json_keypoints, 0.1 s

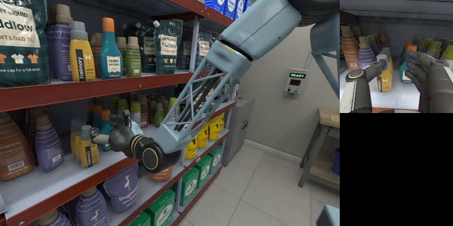R 882 40 168, 99 -16 -4, -16 -99 -1, 52, tips 0 -39 176, 30 36 178, 0 37 178, -30 37 178. Base. Camera 418 406 444, 44 -83 -35, -87 -49 6
{"arm": {"points": [763.6, 60.1, 173.2, 887.8, 76.0, 168.0, 875.9, 4.9, 167.6], "thumb": [0.0, -38.7, 176.0], "index": [30.3, 36.0, 178.1], "middle": [0.0, 36.6, 178.4], "ring": [-30.3, 36.7, 178.2]}, "base": [0.0, 0.0, 0.000]}

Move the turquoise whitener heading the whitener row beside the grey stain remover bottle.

{"arm": {"points": [780.1, 16.3, 173.0, 903.9, 34.2, 167.8, 893.3, -36.9, 167.4], "thumb": [0.0, -38.4, 176.2], "index": [30.3, 36.8, 177.9], "middle": [0.0, 36.1, 178.3], "ring": [-30.3, 36.8, 178.4]}}
